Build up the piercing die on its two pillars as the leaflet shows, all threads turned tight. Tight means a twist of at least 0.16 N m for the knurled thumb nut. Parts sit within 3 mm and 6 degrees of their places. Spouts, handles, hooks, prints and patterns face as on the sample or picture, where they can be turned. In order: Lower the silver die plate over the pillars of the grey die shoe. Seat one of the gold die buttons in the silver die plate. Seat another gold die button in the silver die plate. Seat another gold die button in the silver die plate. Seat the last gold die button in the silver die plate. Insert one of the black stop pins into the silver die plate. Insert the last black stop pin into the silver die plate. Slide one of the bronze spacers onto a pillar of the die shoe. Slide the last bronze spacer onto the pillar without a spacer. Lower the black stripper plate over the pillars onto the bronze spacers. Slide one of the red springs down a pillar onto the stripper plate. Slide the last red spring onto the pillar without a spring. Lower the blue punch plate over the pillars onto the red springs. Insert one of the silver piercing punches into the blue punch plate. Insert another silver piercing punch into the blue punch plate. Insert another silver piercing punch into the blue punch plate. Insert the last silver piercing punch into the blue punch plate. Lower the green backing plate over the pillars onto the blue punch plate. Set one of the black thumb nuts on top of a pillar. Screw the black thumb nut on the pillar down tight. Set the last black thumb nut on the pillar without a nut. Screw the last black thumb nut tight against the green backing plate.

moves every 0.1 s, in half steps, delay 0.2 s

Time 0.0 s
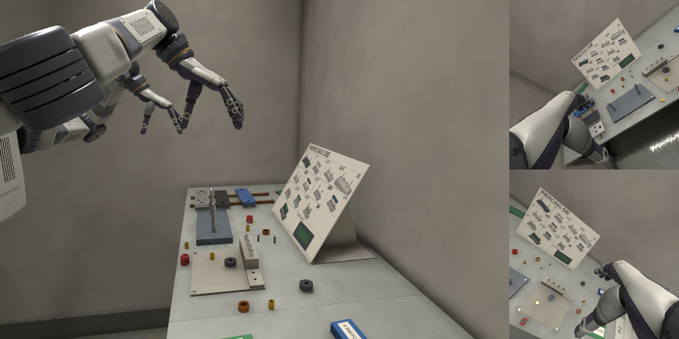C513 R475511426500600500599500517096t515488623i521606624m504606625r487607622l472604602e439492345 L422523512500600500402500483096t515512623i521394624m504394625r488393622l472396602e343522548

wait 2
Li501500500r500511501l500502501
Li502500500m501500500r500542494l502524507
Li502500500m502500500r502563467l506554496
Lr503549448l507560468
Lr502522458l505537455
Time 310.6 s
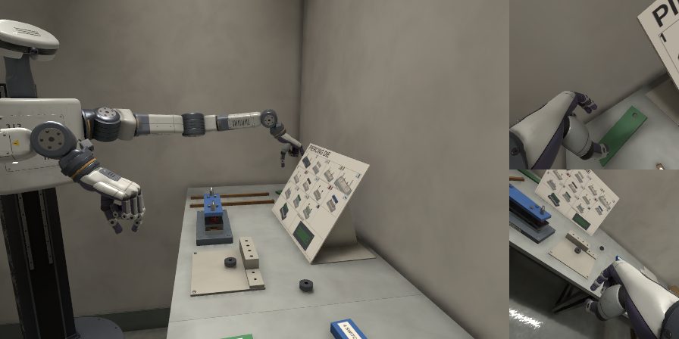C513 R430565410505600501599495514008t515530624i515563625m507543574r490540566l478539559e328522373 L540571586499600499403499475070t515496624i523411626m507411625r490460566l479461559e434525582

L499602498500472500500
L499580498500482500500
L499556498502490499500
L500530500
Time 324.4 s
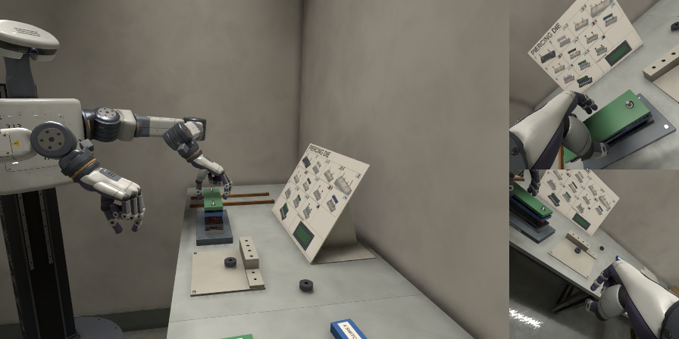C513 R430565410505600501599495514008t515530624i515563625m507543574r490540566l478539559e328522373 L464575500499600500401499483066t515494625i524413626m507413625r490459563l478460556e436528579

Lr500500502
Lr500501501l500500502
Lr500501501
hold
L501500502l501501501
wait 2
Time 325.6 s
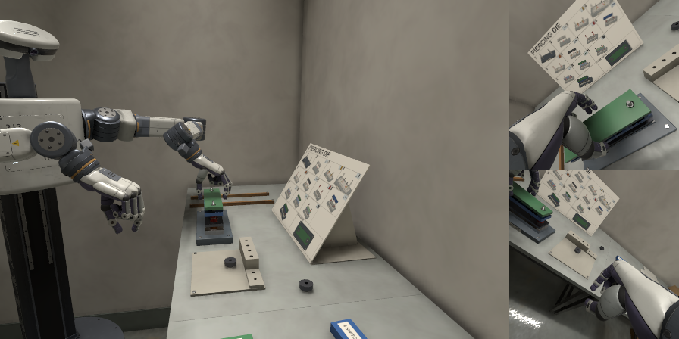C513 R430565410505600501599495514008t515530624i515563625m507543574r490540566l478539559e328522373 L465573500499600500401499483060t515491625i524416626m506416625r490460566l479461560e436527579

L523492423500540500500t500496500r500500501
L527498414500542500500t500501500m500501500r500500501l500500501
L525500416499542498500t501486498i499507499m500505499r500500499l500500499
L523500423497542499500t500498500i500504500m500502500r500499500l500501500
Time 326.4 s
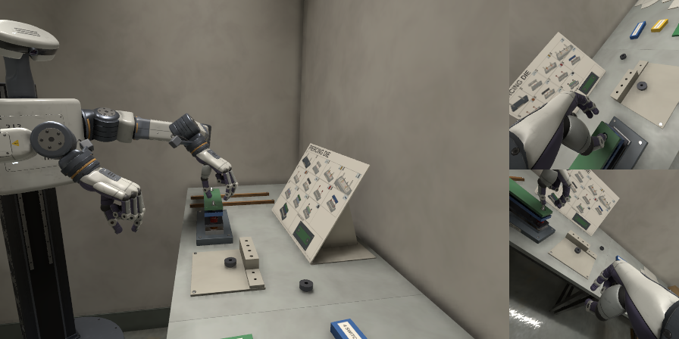C513 R430565410505600501599495514008t515530624i515563625m507543574r490540566l478539559e328522373 L472568475499600501405499530035t515476623i524426625m506426625r490460565l478461559e444534563

L523508423497544499500m500499500
L521514428497542499500
L520524433498542501500
L519532435500542500500
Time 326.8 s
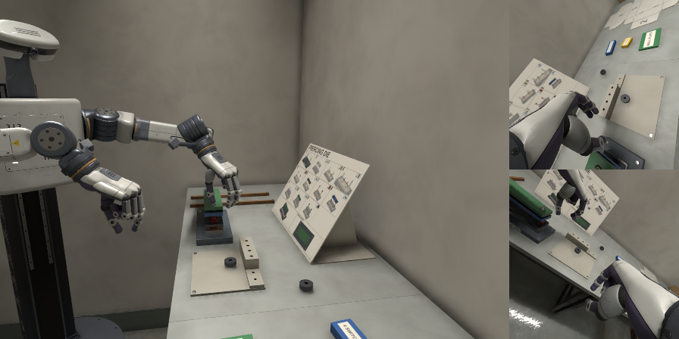C513 R430565410505600501599495514008t515530624i515563625m507543574r490540566l478539559e328522373 L477569460500600501417500555044t515482625i523424625m506423626r490460566l478461560e447536555

L518544439500544500500
L517552442497544499500
L517558448497544499500
L516562451497542499500
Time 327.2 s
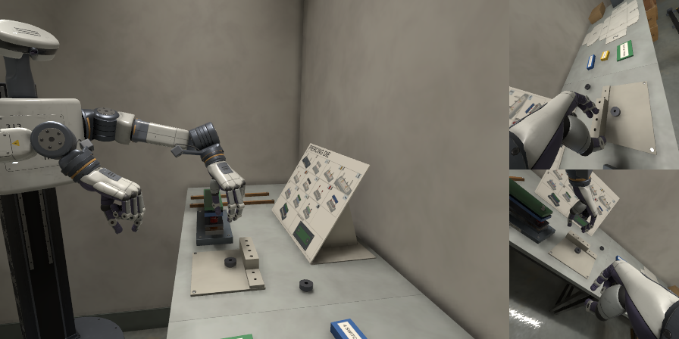C513 R430565410505600501599495514008t515530624i515563625m507543574r490540566l478539559e328522373 L481576447500600501438499579044t515482625i523424625m506423625r490460566l478461560e448540546

L513564456500540500500
L510562461500538500500
L508552472500526500500
L504540486
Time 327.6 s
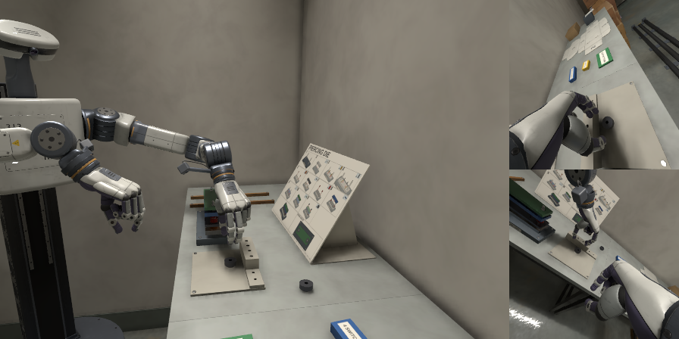C513 R430565410505600501599495514008t515530624i515563625m507543574r490540566l478539559e328522373 L483587439499600500458499591044t515482625i523424625m506423625r490460566l478461560e448545538

L501522497
L500510500
hold
hold
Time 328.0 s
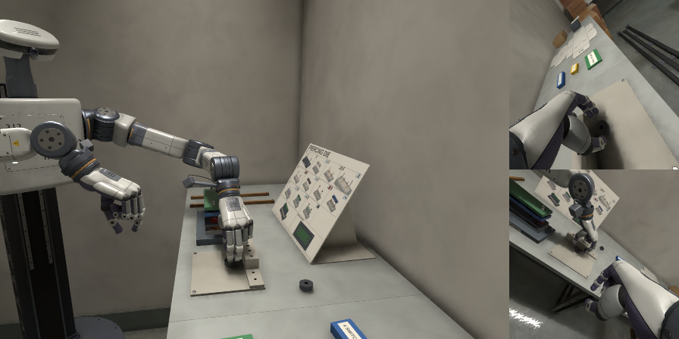C513 R430565410505600501599495515008t515530624i515563625m507543574r490540566l478539559e328522373 L484593437500600500466500594044t515482625i523424625m506423625r490460566l478461560e447547536

hold
L501508502
L501516502
L501524502
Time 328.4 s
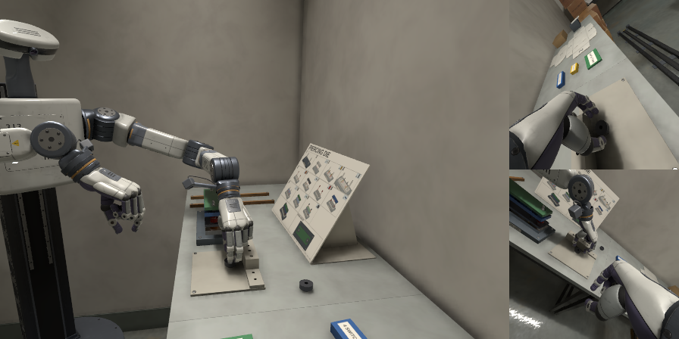C513 R430565410505600501599495514008t515530624i515563625m507543574r490540566l478539559e328522373 L484594436500600500466500594044t515482625i523424625m506423625r490460566l478461560e447547536

L500524500t500494500i500504500m500505500
L501522502
L500514500i500504500m500505500
Lt500497499i500501500m500501499r500500499l501500499
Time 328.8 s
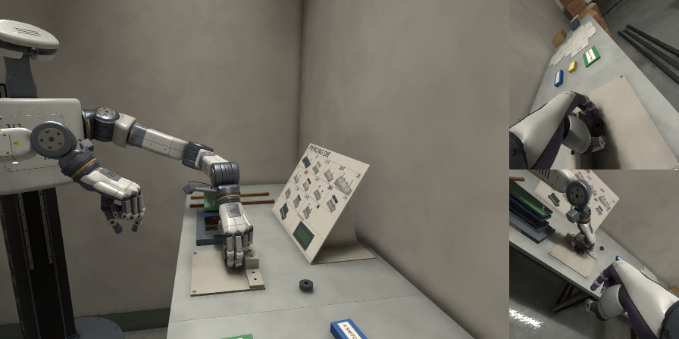C513 R430565410505600501599495514008t515530624i515563625m507543574r490540566l478539559e328522373 L484599437500600500466500594035t515477625i523427625m506428625r490460566l478461560e446549536

Lt501493499i500503500m500503499r500500498l501500498
Lt500501500i500502500m500501500r500500499l501500500
Lt500497500i500504500m500504500r500500501
Lt500497500i500504500l500500501
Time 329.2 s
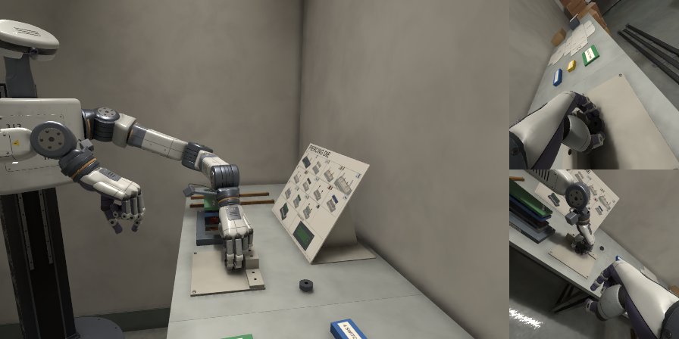C513 R430565410505600501599495514008t515530624i515563625m507543574r490540566l478539559e328522373 L484599437500600500466500594029t515474624i523430625m506431625r490460566l479461559e446549536

Lt500496500i500504500m500504500
Lt500499500i501500500m501500500
Lt500495499i500501500m500502500r500500499l500500499
Lt501491498i499503499m500503499r500500497l500500497
Lt501492498l501500497
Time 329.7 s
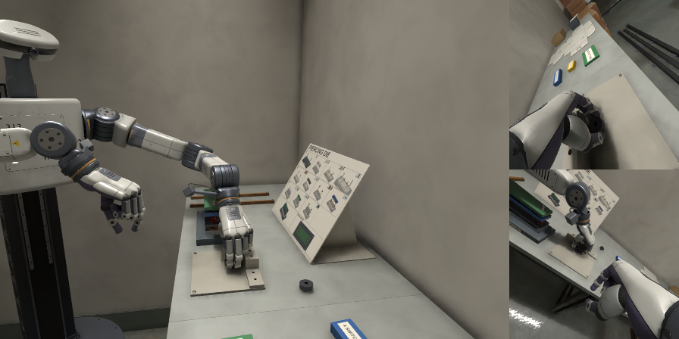C513 R430565410505600501599495514008t515530624i515563625m507543574r490540566l478539559e328522373 L484599437500600500466500594027t515474625i524432625m507432625r490460566l479461560e446549536

Lt501492498i499505499m500505498r500500497
Li500505499r500500497l501499497
Lr500500497
Lt500492498r500500497l500500498
